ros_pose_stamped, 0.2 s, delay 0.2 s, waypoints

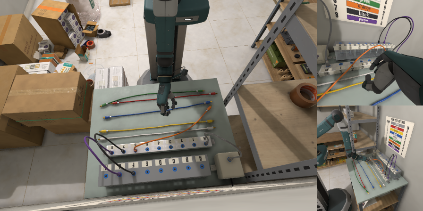R 559 24 98, 38 41 -83, 82 -57 10, 8, tips 18 30 107, 18 64 108, 6 43 74. Base. Camera 884 -10 827, -44 -3 -90, -1 100 -3
pose: {position: {x: 0.5594, y: 0.0236, z: 0.0984}, orientation: {x: -0.841, y: -0.457, z: -0.276, w: 0.091}}
gripper: {position: 0.0082}
thumb: {thumb_x: 0.0175, thumb_y: 0.0304, thumb_z: 0.1068}
index: {index_x: 0.0180, index_y: 0.0640, index_z: 0.1078}
middle: {middle_x: 0.0060, middle_y: 0.0432, middle_z: 0.0741}
base: {forward: 0.0000, left: 0.0000, turn_left: 0.000}

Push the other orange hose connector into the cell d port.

pose: {position: {x: 0.5482, y: 0.1225, z: 0.1026}, orientation: {x: -0.755, y: -0.631, z: -0.163, w: 0.071}}
gripper: {position: 0.0085}
thumb: {thumb_x: 0.0175, thumb_y: 0.0305, thumb_z: 0.1068}
index: {index_x: 0.0180, index_y: 0.0636, index_z: 0.1077}
middle: {middle_x: 0.0057, middle_y: 0.0432, middle_z: 0.0745}
